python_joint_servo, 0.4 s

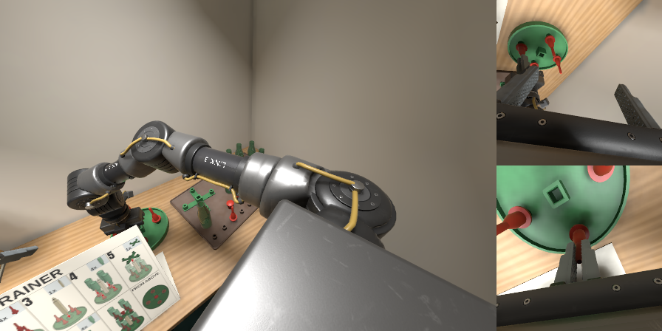R joints 90 -2 -123 57 -61 18 6, 617 -79 97, 0 0 -100, -55 -84 0, 9. L joints 115 22 -125 92 -34 4 80, 674 103 315, 44 -37 -82, 90 17 40, 110. Torso joints 855. Base. Head -55 41. Camera 99 -69 709, 43 -61 -66, -82 -58 0
right.servo_j([1.577, -0.034, -2.153, 0.995, -1.070, 0.307, 0.113])
right.gripper.move(0.009)
left.servo_j([2.012, 0.377, -2.177, 1.605, -0.594, 0.064, 1.403])
left.gripper.move(0.110)
torso.move(0.855)
base.move(0.000, 0.000, 0.000)
head.move(-0.958, 0.721)

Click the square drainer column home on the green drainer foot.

right.servo_j([1.577, -0.035, -2.154, 0.993, -1.070, 0.307, 0.113])
right.gripper.move(0.034)
head.move(-0.956, 0.721)
